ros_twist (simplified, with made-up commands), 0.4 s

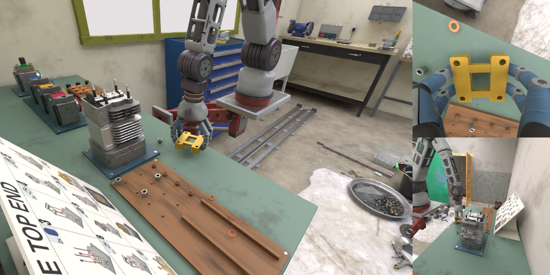R 293 -396 47, 0 -2 -100, 92 40 -1, 79, tips 19 -49 147, 18 46 147, -18 46 147, -18 -49 146. Camera 717 -840 445, -53 66 -53, 75 66 7

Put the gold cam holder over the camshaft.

twist: {linear: {x: -0.084, y: -0.056, z: 0.249}, angular: {x: -0.14, y: 0.00, z: -0.31}}
gripper: {position: 0.063}
thumb: {thumb_x: 0.000, thumb_y: -0.003, thumb_z: -0.002}
index: {index_x: 0.000, index_y: 0.000, index_z: 0.000}
middle: {middle_x: 0.000, middle_y: 0.003, middle_z: 0.000}
ring: {ring_x: 0.000, ring_y: 0.000, ring_z: 0.000}
